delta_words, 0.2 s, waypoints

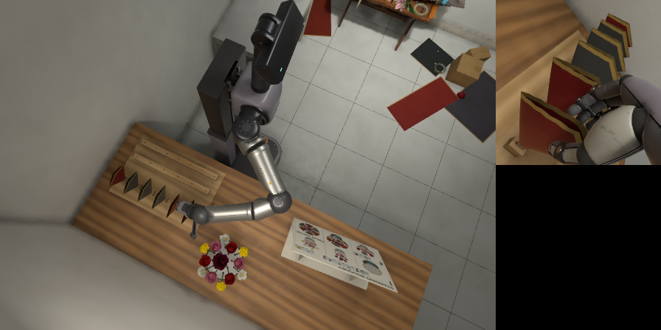R -257 1270 91, -1 100 -3, -90 0 44, 32, tips 13 17 105, 17 61 106, 3 62 106, -11 62 102. Base. Camera 1427, 1 97 23, 100 -1 0

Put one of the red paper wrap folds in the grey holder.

R left 1 up 1 close 16t500508500i500489500m500491500r500492500 B499500500
